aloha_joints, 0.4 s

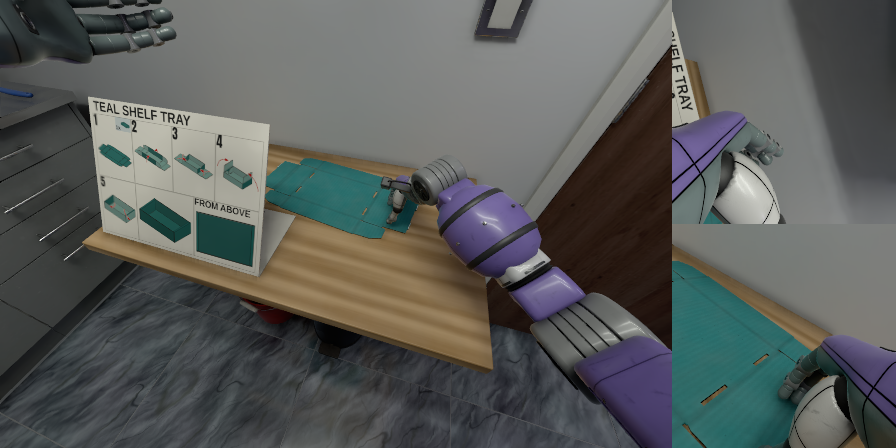R joints 72 23 -38 79 24 -66 45, 666 -142 19, 7 19 -98, 98 -18 4, 51, tips 19 16 124, 21 80 126, 5 84 125, -12 88 122. L joints 67 49 3 132 63 -67 129, 511 183 455, 45 -88 12, -85 -39 35, 96, tips 15 12 123, 21 -106 124, 4 -106 125, -13 -107 122. Torso joints 395. Base. Head 0 46. Camera 178 0 476, 70 0 -72, 0 -100 0
[1.171, 0.862, 0.052, 2.297, 1.095, -1.165, 2.244, 1.00, 0.015, 0.012, 0.123, 0.021, -0.106, 0.124, 0.004, -0.106, 0.125, -0.013, -0.107, 0.122, 1.256, 0.407, -0.662, 1.383, 0.415, -1.158, 0.788, 0.53, 0.019, 0.016, 0.124, 0.021, 0.080, 0.126, 0.005, 0.084, 0.125, -0.012, 0.088, 0.122, 0.395, 0.000, 0.000, 0.000, 0.000, 0.803]

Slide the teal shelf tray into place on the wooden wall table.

[1.174, 0.862, 0.048, 2.296, 1.092, -1.166, 2.246, 1.00, 0.015, 0.012, 0.123, 0.021, -0.106, 0.124, 0.004, -0.106, 0.125, -0.013, -0.107, 0.122, 1.158, 0.603, -0.621, 1.523, 0.586, -1.104, 0.672, 0.60, 0.016, 0.012, 0.124, 0.021, 0.084, 0.126, 0.004, 0.086, 0.125, -0.012, 0.088, 0.122, 0.395, 0.000, 0.000, 0.000, 0.000, 0.803]
